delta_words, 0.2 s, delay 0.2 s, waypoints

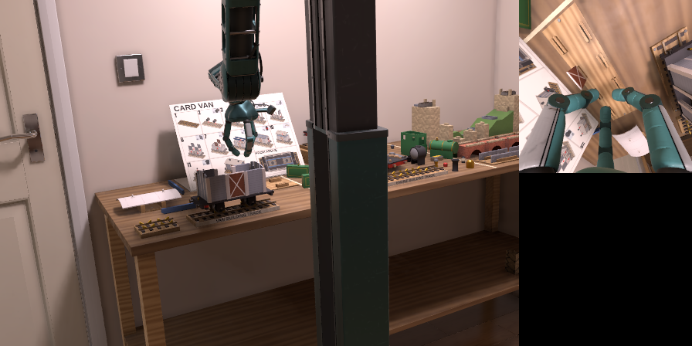R -68 306 1553, 0 100 -1, -60 -1 -80, 24, tips 0 -20 153, 18 10 152, -18 10 152. Base. Camera 436, -2 24 97, 100 7 0

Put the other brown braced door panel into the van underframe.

R right 17 down 35 away 65 tipaway 2 ccw 2 tipleft 1 open 1t500500500i500500500m500500500 B500500501
